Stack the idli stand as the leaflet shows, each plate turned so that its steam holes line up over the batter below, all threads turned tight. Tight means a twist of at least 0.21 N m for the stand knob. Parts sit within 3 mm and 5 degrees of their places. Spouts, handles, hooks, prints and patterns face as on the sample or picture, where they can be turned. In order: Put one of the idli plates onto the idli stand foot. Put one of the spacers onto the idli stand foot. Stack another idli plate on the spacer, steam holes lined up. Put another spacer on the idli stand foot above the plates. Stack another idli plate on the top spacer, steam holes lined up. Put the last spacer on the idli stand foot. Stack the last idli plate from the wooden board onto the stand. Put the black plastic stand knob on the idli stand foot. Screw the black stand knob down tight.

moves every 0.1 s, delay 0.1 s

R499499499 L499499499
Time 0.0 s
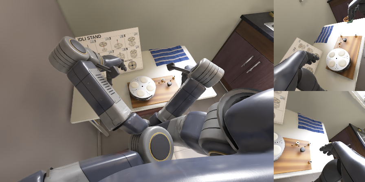C558 R556616333499600502534499594096t515488623i521606624m504606625r487607622l472604602e511620272 L478597326505600501453503412096t515512623i521394624m504394625r487393622l472396602e508581256

Re505503499
Re514508497
Re519510495 L500500498
hold
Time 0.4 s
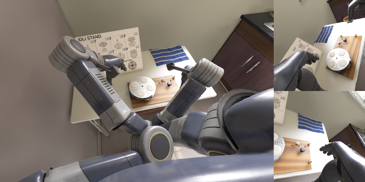C558 R556616333499600502534499594096t515488623i521606624m504606625r487607622l472604602e516623271 L478597326505600501453503412096t515512623i521394624m504394625r487393622l472396602e508581256

hold
hold
hold
B499495507
B497486519
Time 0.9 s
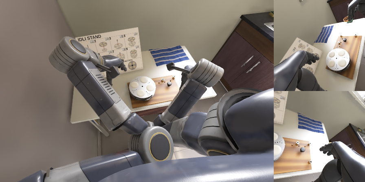C558 R556616333499600502534499594096t515488623i521606624m504606625r487607622l472604602e517623271 L478598326505600501453503412096t515512623i521394624m504394625r487393622l472396602e508581256

B495476534
B493467547
R504501499 B491458557
B490452565
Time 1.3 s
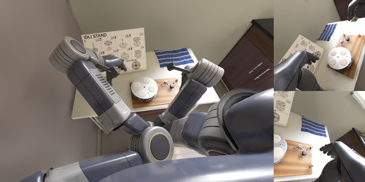C558 R556616333499600502534499594096t515488623i521606624m504606625r487607622l472604602e519623272 L478598326505600501453503412096t515512623i521394624m504394625r487393622l472396602e510581257

B491449570
B491448572
B491450571
B491453567
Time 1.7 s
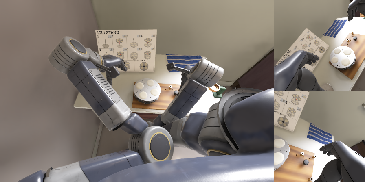C558 R556616333499600502534499594096t515488623i521606624m504606625r487607622l472604602e517623272 L477598326505600501453503412096t515512623i521394624m504394625r487393622l472396602e509581257

B492458559
B493465549
B495474536
B497484522
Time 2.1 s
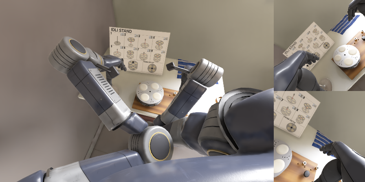C558 R555616333498600502534499594096t515488623i521606624m504606625r487607622l472604602e516623271 L477597326505600501453503412096t515512623i521394624m504394625r487393622l472396602e507581257

hold
hold
hold
R500499498
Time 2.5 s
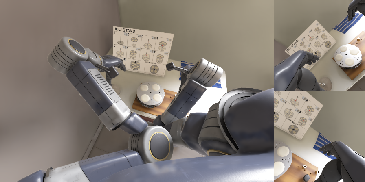C558 R555616333499600502534499594096t515488623i521606624m504606625r487607622l472604602e516623271 L477598326505600501453503412096t515512623i521394624m504394625r487393622l472396602e507581256

hold
hold
hold
hold
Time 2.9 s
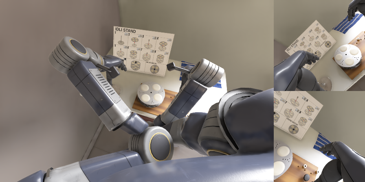C558 R556616333499600502534499594096t515488623i521606624m504606625r487607622l472604602e516623271 L478597326505600501453503412096t515512623i521394624m504394625r487393622l472396602e507581256

hold
hold
R499499500
R498498502501500502500
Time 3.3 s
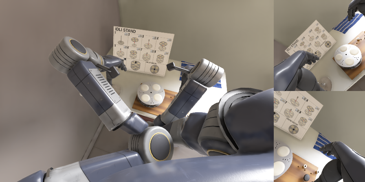C558 R556616333499600502534499594096t515488623i521606624m504606625r487607622l472604602e516623271 L478598326505600501453503412096t515512623i521394624m504394625r487393622l472396602e508581256

R495496505502501503500e501500504
R492495509504501505500e504501504
R490493512505501506500e503500506
R488491515505501508500e503499510
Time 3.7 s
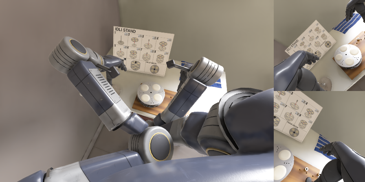C558 R553614336493600506535497593096t515488623i521606624m504606625r487607622l472604602e517623274 L478597326505600501453503412096t515512623i521394624m504394625r487393622l472396602e508581256

R487489518506501509500e504498512
R485487520507501510500e505498513
R483484522507501512500e507498514
R482482523507501513500e509497516
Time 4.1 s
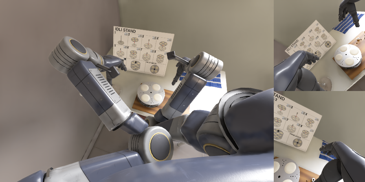C558 R547609345479597515537494593096t515488623i521606624m504606625r487607622l472604602e519622280 L478597326505600501453503412096t515512623i521394624m504394625r487393622l472396602e508581256

R481480523506501514500e511498517
R481478523506501515500e513498518
R481477522506501515500e516497518
R482477521504501515500e518497518
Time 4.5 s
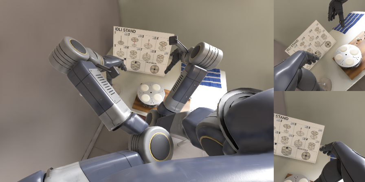C558 R538600357459588523540495591096t515488623i521606624m504606625r487607622l472604602e525621287 L478598326505600501453503412096t515512623i521394624m504394625r487393622l472396602e508581256

R482477519503500515500e521496519
R484478517501500515500e524496517
R485481515499501514500e527495516
R487485513496501514500e530495515
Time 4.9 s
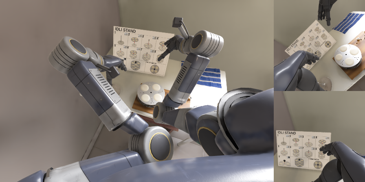C558 R530591365441577525541502591096t515488623i521606624m504606625r487607622l472604602e535619295 L478598326505600501453503412096t515512623i521394624m504394625r487393622l472396602e508581256

R489489511494502513500e532495514
R492494509492503512500e534494511
R494499507490503511500e536494508
R498504504488504510500e538493505
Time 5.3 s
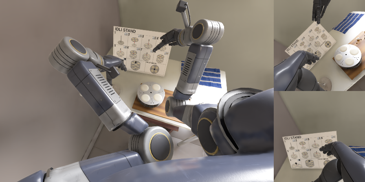C558 R525587370428567520542519588096t515488623i521606624m504606625r487607622l472604602e550616300 L478597326505600501453503412096t515512623i521394624m504394625r487393622l472396602e508581256

R501509502486506508500e538491503
R504513500484507507500e538490500
R507517498483508505500e538489498
R509520496483509503500e537489496
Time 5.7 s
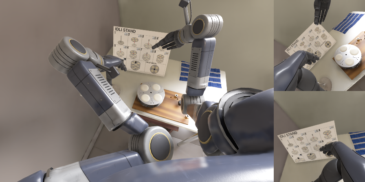C558 R526592371422562512547543577096t515488623i521606624m504606625r487607622l472604602e566612301 L477598326505600501453503412096t515512623i521394624m504394625r487393622l472396602e507581256

R511522494484510501500e535488495
R512522492485509499500e533486494
R512522491486509497500e531484495
R512522489487508495500e529483495
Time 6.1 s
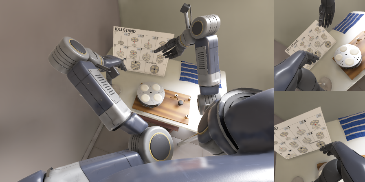C558 R531602369423564508556560557096t515488623i521606624m504606625r487607622l472604602e581607298 L477598326505600501453503412096t515512623i521394624m504394625r487393622l472396602e507581256

R513521488488507494500e527483495
R514520487489507493500e524483495
R514520487490506492500e521483496
R515519486491505492500e519483495
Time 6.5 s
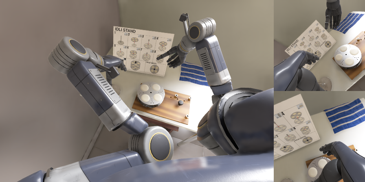C558 R538612364430572505567563539096t515488623i521606624m504606625r487607622l472604602e591600295 L477598326505600501453503412096t515512623i521394624m504394625r487393622l472396602e507581256

R515518486492506492500e518484495
R515517486493506493500e515486495
R514515487493505494500e513488495
R513512488494504495500e510489496
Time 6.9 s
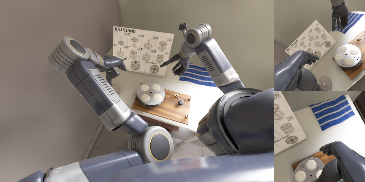C558 R545620358439579502577559525096t515488623i521606624m504606625r487607622l472604602e598594292 L477597326505600501453503412096t515512623i521394624m504394625r487393622l472396602e507581256

R512510490495504495500e508490497
R509508491496503496500e506492498
R507506493497502497500e505494498
R504503495498501498500e503497499
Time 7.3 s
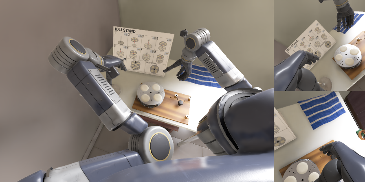C558 R550625355444583499582555517096t515488623i521606624m504606625r487607622l472604602e602590291 L477598326505600501453503412096t515512623i521394624m504394625r487393622l472396602e507581256

Re501499500
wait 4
R499499498
R499498498
hold
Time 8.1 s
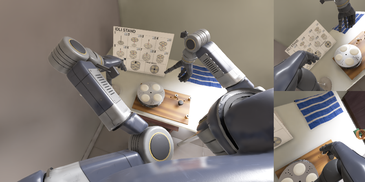C558 R551626354445584498582555516096t515488623i521606624m504606625r487607622l472604602e602590291 L477598326505600501453503412096t515512623i521394624m504394625r487393622l472396602e507581256

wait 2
L500499499
L501497501501499499500
L502494503501498498500e498502502
L504490506502498498500e496505504
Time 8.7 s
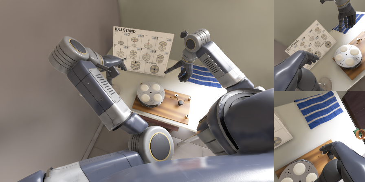C558 R551625354445584498582555516096t515488623i521606624m504606625r487607622l472604602e602590291 L478597326506600502454504411096t515512623i521394624m504394625r487393622l472396602e507581256

L505487509503497497500e495504506
L508484511503496495500e494504507
L510481513503495494500e493505508
L513478514504495493500e491507509
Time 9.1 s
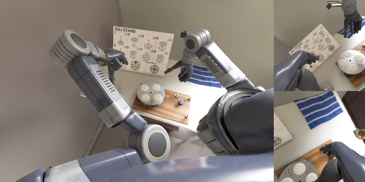C558 R551625354445584498582555516096t515488623i521606624m504606625r487607622l472604602e602590291 L481591331511599506459510409096t515512623i521394624m504394625r487393622l472396602e505583259

L516477514504494492500e490508509
L519476513503494491500e489508510
L522476512502495490500e487508512
L525477511500496490500e485509513
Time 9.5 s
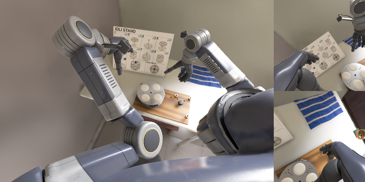C558 R551625354445584498582555516096t515488623i521606624m504606625r487607622l472604602e602590291 L490580338522597512468518407096t515512623i521394624m504394625r487393622l472396602e500587264

L528479509499496489500e483509513
L531483506497495489500e482511512
L534489503495495489500e481511512
L535494501492496489500e480511512
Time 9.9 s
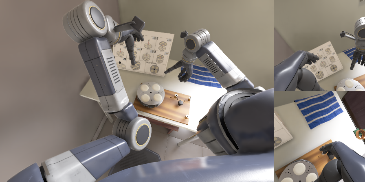C558 R551625354445584498582555516096t515488623i521606624m504606625r487607622l472604602e602590291 L503572342536593510478519404096t515512623i521394624m504394625r487393622l472396602e492591269

L536501498490495489500e479510511
L536509496487494490500e478511510
L534518494484493491500e477511510
L531525492481492492500e476510510
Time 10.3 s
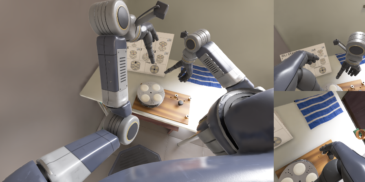C558 R551625354445584498582555516096t515488623i521606624m504606625r487607622l472604602e602590291 L520575341548588498487505401096t515512623i521394624m504394625r487393622l472396602e483596274

L528530491479490493500e476509509
L521527491480487493500e476505510
L513523493480483495500e477501511
L505518496481481496500e478496514
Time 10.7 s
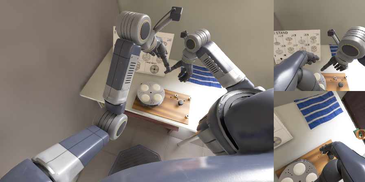C558 R551625354445584498582555516096t515488623i521606624m504606625r487607622l472604602e602590291 L531586337558579482503475403096t515512623i521394624m504394625r487393622l472396602e472598278

L499516499482479497500e478494515
L495517502483477498500e478493514
L491520503484476500500e478492513
L486522503485475501500e477491512
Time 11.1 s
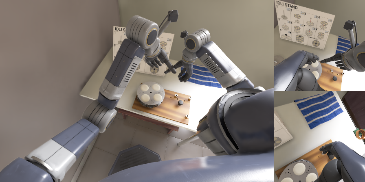C558 R551625354445584498582555516096t515488623i521606624m504606625r487607622l472604602e602590291 L531594338567572482532450419096t515512623i521394624m504394625r487393622l472396602e463596284

L483523503485475502500e478492510
L480525504486475503500e479492509
L477525504488475504500e480492508
L475524504489475505500e481492507
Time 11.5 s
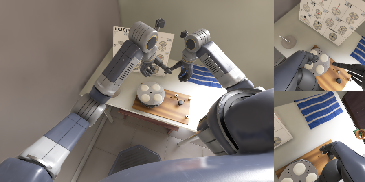C558 R551625354445584498582555516096t515488623i521606624m504606625r487607622l472604602e602590291 L524605340569572493560438449096t515512623i521394624m504394625r487393622l472396602e453593287

L474524503490476505500e482492506
L473523502492477505500e483494504
L473520502493478505500e485494503
L475518501494480505500e487494503
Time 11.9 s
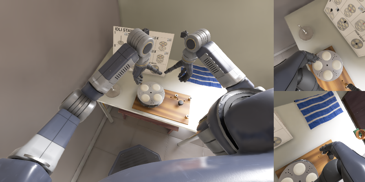C558 R551625354445584498582555516096t515488623i521606624m504606625r487607622l472604602e602590291 L512616343564577506577438483096t515512623i521394624m504394625r487393622l472396602e445590289

L477515501495483505500e489494503
L479513500496486504500e490496502
L482510499497488503500e492496502
L486508499498490503500e495496502
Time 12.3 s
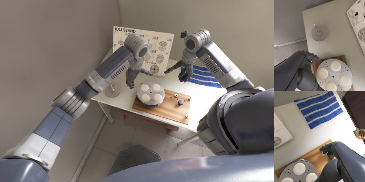C558 R551625354445584498582555516096t515488623i521606624m504606625r487607622l472604602e602590291 L503623344556582516582443507096t515512623i521394624m504394625r487393622l472396602e440589290

L490505499498493502500e497497501
L494502499499496501500e499498501
hold
L499500498
